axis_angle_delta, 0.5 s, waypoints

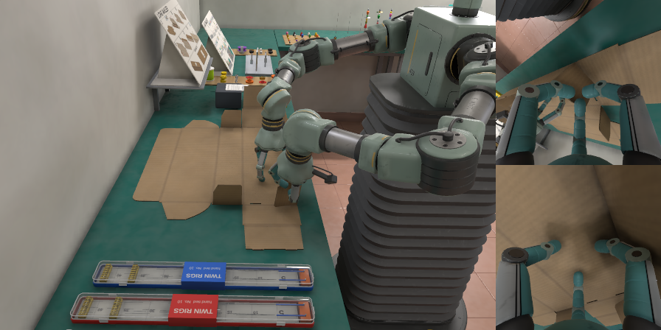R 511 52 815, 1 1 -100, -52 85 0, 63, tips 0 -38 144, 32 18 144, -38 22 145. L 464 234 875, 1 -43 -90, -2 90 -43, 14, tips 0 15 133, 13 -7 132, -14 -5 132. Base. Camera 582 1081 1436, -1 -86 -50, -100 -1 2

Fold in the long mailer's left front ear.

right position: -0.2 -0.4 -1.2; rotation: -0.77 0.61 -0.18 1.1; gripper: 6.9; thumb: 0.0 -0.4 0.1; index: 0.4 0.2 0.2; middle: 0.0 0.0 0.2
left position: -1.7 -6.0 -0.3; rotation: 0.77 0.20 0.60 0.1; gripper: 1.5; index: 0.0 -0.1 0.0; middle: 0.1 -0.3 0.1
base: 0.0 0.0 0.0
